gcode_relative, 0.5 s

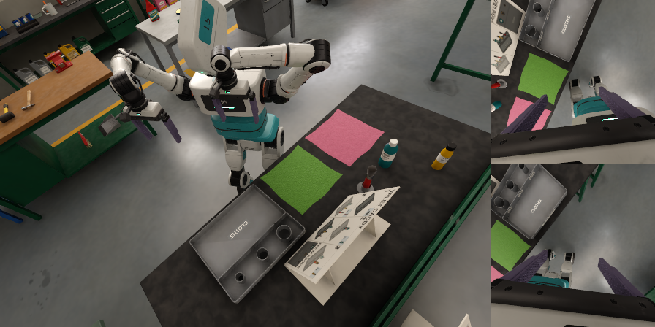R 415 -145 410, 0 0 -100, 0 -100 0, 128. L 275 131 392, 0 0 -100, 0 -100 0, 128. Base. Camera 896 484 1044, -51 -33 -80, -27 94 -21

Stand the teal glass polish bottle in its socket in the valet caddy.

M100 (base) 0.3 0.0 15.9
